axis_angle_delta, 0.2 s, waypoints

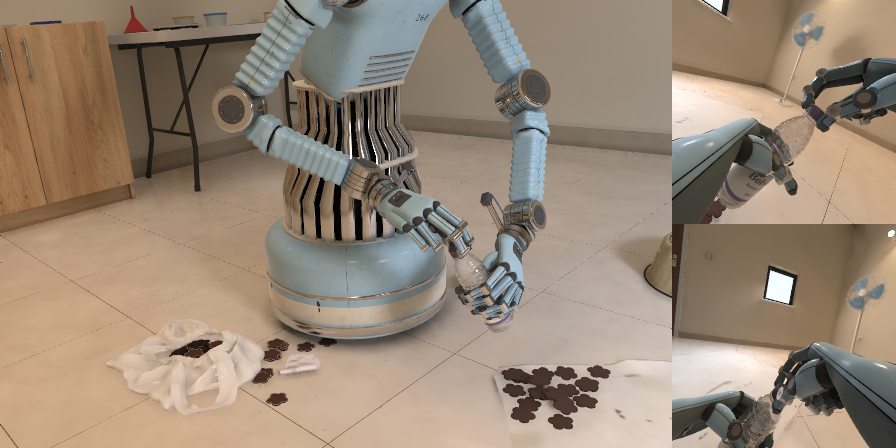R 455 -190 329, 44 35 -83, 86 -43 28, 22, tips 17 71 127, 26 109 128, 7 110 127, -10 64 58, -22 63 51. L 461 -169 228, -57 -63 -52, -75 66 2, 17, tips 16 -65 128, 25 -104 126, 7 -94 127, -11 -113 122, -28 -126 107. Camera 1053 -1039 739, -69 64 -32, 70 71 -7

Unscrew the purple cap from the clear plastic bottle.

right position: 0.0 0.0 0.0; rotation: -0.26 -0.40 0.88 5.1; gripper: 0.8; thumb: 0.1 1.5 -0.4; index: -0.2 -1.0 -0.2; middle: -0.1 -1.2 -0.3; ring: 0.0 0.0 0.0; little: 0.2 0.0 0.1
left position: 0.1 0.0 0.1; rotation: 0.90 -0.44 -0.07 0.3; gripper: 0.1; thumb: 0.1 -1.5 -0.3; index: -0.1 1.2 -0.1; middle: -0.1 1.0 -0.3; ring: 0.0 0.3 0.0; little: 0.0 0.0 0.0
